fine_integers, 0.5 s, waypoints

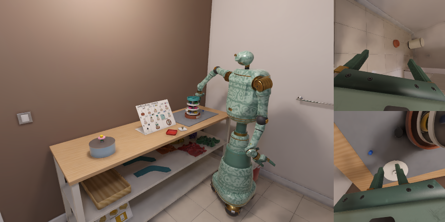R 189 -694 1014, 4 -10 -99, 91 42 -1, 32. L -77 325 689, -75 26 -60, -18 80 57, 110. Base. Camera 1065 1472 1621, -19 -93 -30, -98 20 0
18856,-69391,101444,16409,25773,-980,3243,-7723,32548,68875,5239,-22276,-6122,11000,0,0,0

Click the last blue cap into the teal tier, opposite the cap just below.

12707,-70279,94763,22896,19324,-2737,3243,-7719,32544,68879,5237,-22275,-6121,11000,3,-1,1
